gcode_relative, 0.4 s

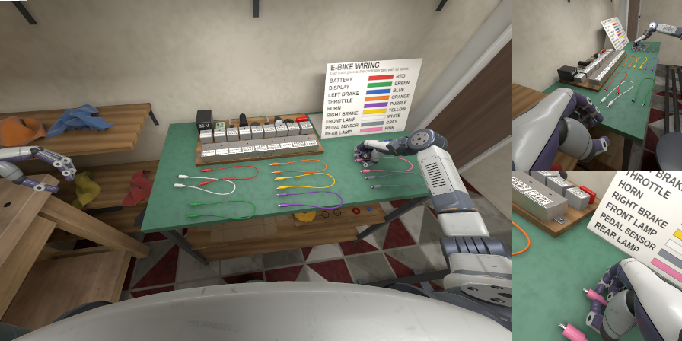R 572 -458 -2, -5 23 -97, 97 23 0, 1, tips 18 34 106, 19 57 107, 6 44 64, -10 41 57, -22 41 52. L 390 479 183, -25 -49 -84, -75 64 -15, 24, tips 15 -28 124, 21 -66 125, 4 -66 125, -12 -67 122, -27 -69 109. Base. Camera 125 -4 540, 61 -3 -79, -5 -100 0

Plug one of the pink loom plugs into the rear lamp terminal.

T1 G91 G1 X-6.6 Y1.5 Z65.7 A-3.0 B-3.4 C3.7 S0.0
T1 M100 (middle) 0.0 0.3 -1.2
T2 G91 G1 X0.0 Y0.0 Z0.0 A0.0 B0.0 C0.0 S23.4
